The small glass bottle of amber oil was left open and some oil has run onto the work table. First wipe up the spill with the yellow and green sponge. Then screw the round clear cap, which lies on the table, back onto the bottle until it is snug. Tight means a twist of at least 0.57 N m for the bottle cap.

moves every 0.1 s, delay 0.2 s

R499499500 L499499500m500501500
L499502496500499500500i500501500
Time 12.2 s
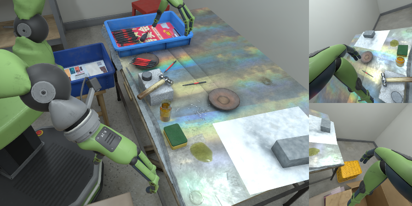C546 R477616310500600500591500458118t515472641i523610644m506610644e364524313 L511610460500600500409500542118t515527641i523390644m506390644e403517487

L500506490500497500500
L500514479500494500500t500498501
L501521469500491500500t500493502i500504501m500502500
L501527461500489500500t500496502i500504500m500504500
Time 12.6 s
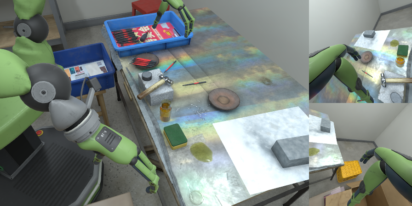C546 R477616310500600500591500458118t515472641i523610644m506610644e364524313 L511612458500600500408500540118t515528641i523391644m506390644e403517487

L502529458500488499500t500492502i500507500m500505500
L502529457500488499500t500499500i500500499m500502500
L502529457500488499500t500499500i500499500
L502529456500488500500t500496501i500502500m500502500
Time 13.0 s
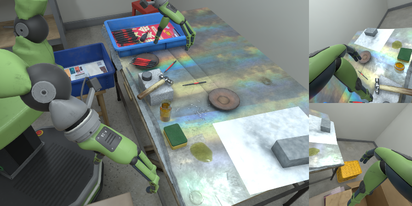C546 R477616310500600500591500458118t515472641i523610644m506610644e364524313 L512621445499600500404499528108t515520643i523397644m506395644e409518484

L503531455500487499500t500499500i500504500m500504500
L503533452500486499500t500497501i500503500m500502500
L503535449500485499500t500503499
L503536448500485499500t500498499i500504500m500505500
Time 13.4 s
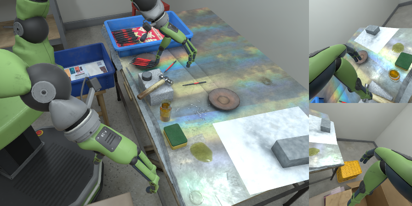C546 R477616310500600500591500458118t515472641i523610644m506610644e364524313 L513632430499600500401499514104t515518644i523398644m506398644e418520474

L503536448500484499500i500505500
L503536449500485499500t500497500i500505500m500505500
L503536448500485500500t499498502i500505500m500505500
L503536448500485500500t500495501i500501500m500501500
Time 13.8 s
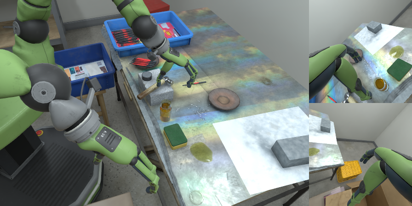C546 R477616310500600500591500458118t515472641i523610644m506610644e364524313 L514644412500600500400500496098t516516643i523403644m506402644e428524455

L503536449500485500500t500491503i500504500m500502500
L503535450500485499500t500500501m500503500
L502531457500487499500t500501498i500504500m500505500
L501524465500490499500t500499497m500504500
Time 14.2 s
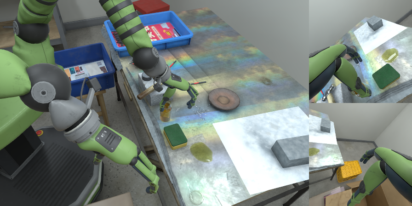C546 R477616310500600500591500458118t515472641i523610644m506610644e364524313 L515657395499600500402499479088t515510646i523407644m506405644e437532436

L500516477500494499500
L500510486500496500500t500498501i500502500
L500506492t500494502i500505500m500503500
Lt500501500i501500500m501500500
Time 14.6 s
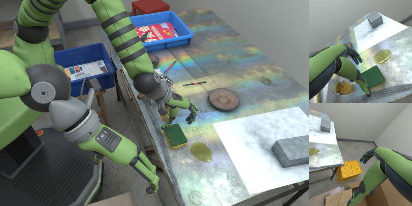C546 R477616310500600500591500458118t515472641i523610644m506610644e364524313 L516665383500600500405500468085t515510643i523410644m506410644e441541422

Lt500497500i500502500m500501500
Lt500493502i500504500m500503500
Lt500491502i499506499
Lt500502498i500496500m500498500
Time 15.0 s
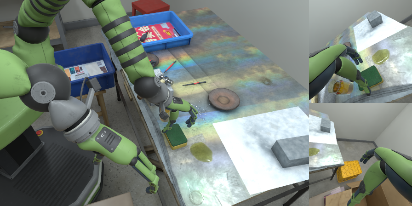C546 R477616310500600500591500458118t515472641i523610644m506610644e364524313 L516667381500600500406500466082t515509644i523412644m506411644e441543420

Li500494500m500497500
hold
L499498501
hold
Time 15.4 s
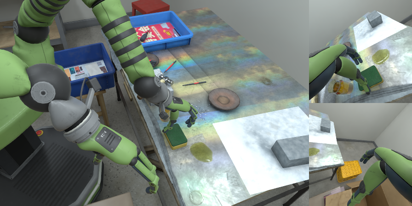C546 R477616310500600500591500458118t515472641i523610644m506610644e364524313 L516667381500600500406500466080t515506644i523411644m506411644e441543420

hold
hold
L499509501t500501500i500501500e505506498
L498520502t500499500i500503500m500503500e508512493
